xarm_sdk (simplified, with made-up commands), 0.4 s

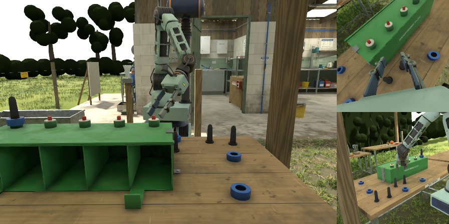R 502 72 164, 65 -38 -66, -52 -85 -1, 52. Base. Camera 1346 255 350, -96 -16 -21, -16 99 -1
arm.set_servo_cartesian([502.4, 71.8, 163.5, -178.7, -48.8, -32.4])
arm.set_gripper_position(321)
base.move(0.0, 0.0, 0.0)

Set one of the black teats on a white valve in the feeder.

arm.set_servo_cartesian([473.2, 67.2, 119.3, -179.7, -49.8, -39.8])
